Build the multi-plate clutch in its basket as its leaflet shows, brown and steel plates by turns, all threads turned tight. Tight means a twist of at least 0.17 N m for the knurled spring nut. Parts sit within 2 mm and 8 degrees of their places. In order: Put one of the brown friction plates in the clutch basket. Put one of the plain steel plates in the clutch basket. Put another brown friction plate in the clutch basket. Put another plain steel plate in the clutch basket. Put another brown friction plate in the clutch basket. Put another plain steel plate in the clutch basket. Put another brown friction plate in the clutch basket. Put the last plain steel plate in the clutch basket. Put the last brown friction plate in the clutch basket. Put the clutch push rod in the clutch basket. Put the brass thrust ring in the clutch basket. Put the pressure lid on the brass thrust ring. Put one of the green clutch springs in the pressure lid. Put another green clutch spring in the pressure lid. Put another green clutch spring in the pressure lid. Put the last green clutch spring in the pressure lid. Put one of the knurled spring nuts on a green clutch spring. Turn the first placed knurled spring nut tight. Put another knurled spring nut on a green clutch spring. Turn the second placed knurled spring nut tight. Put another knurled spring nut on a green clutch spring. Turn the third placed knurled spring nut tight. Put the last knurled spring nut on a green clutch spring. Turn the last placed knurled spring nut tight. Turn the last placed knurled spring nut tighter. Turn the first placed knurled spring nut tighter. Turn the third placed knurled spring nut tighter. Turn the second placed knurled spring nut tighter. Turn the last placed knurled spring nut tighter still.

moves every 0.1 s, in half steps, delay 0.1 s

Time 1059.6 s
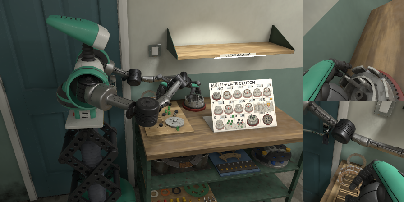C527 R506645554456589514493481598002t515534625i516560625m506543574r490540566l479539560e492613451 L576681629513599505435512425096t515522618i521386621m504386622r487390620l472396602e468639617

Li500494494r500487491
Lt500503498i500495495
Li500498498l499495495
Li500499499
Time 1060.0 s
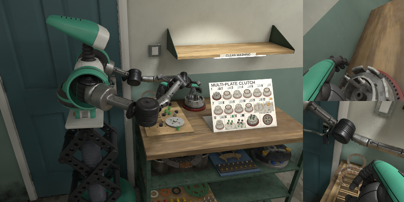C527 R506645554456589514493481598002t515534625i516560625m506543574r490540566l479539560e492613451 L576681629513599506435512425096t515530613i521377613m504377614r487377611l472382592e468639617

R499500502 L498496499
R497502512 L498482499
R494506528e509496519 L499464502
R490514559e519498543 L499446502
